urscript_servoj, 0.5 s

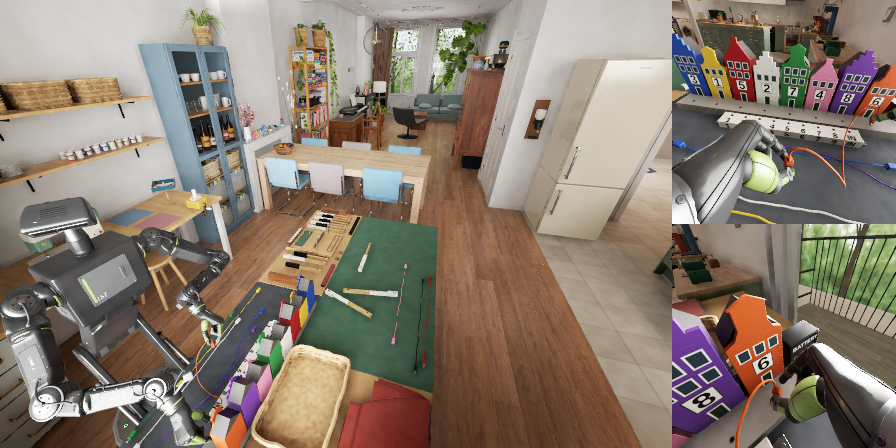R joints 50 21 -53 70 11 -60 107, 694 -151 66, 44 42 -80, 66 -75 -3, 10, tips 16 29 125, 15 63 125, 7 45 64, -10 42 58, -22 41 52. L joints 37 40 -64 124 5 -77 118, 468 78 95, 33 -54 -78, -85 -53 1, 1, tips 15 -37 124, 16 -60 126, 7 -45 63, -10 -43 56, -22 -42 50. Torso joints 437. Base. Camera 1247 -374 1077, -37 78 -51, 91 42 -2
servoj([0.8788, 0.3669, -0.9201, 1.2214, 0.1973, -1.0465, 1.8599]) # right
rq_move(228) # right
set_thumb([0.016, 0.029, 0.125]) # right
set_index([0.015, 0.063, 0.125]) # right
set_middle([0.007, 0.045, 0.064]) # right
set_ring([-0.010, 0.042, 0.058]) # right
set_little([-0.022, 0.041, 0.052]) # right
servoj([0.6451, 0.6909, -1.1186, 2.1725, 0.0881, -1.3427, 2.0647]) # left
rq_move(253) # left
set_thumb([0.015, -0.037, 0.124]) # left
set_index([0.016, -0.060, 0.126]) # left
set_middle([0.007, -0.045, 0.063]) # left
set_ring([-0.010, -0.043, 0.056]) # left
set_little([-0.022, -0.042, 0.050]) # left
set_torso([0.437])
set_base([0.000, 0.000, 0.0000])

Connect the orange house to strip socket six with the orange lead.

set_thumb([0.015, 0.029, 0.125]) # right
set_index([0.015, 0.065, 0.126]) # right
set_middle([0.006, 0.044, 0.073]) # right
set_ring([-0.010, 0.039, 0.064]) # right
set_little([-0.021, 0.039, 0.058]) # right
servoj([0.6450, 0.6911, -1.1184, 2.1733, 0.0886, -1.3432, 2.0649]) # left
rq_move(255) # left
set_thumb([0.017, -0.048, 0.120]) # left
set_index([0.018, -0.048, 0.122]) # left
set_little([-0.021, -0.041, 0.051]) # left
set_base([0.000, 0.000, -0.0001])
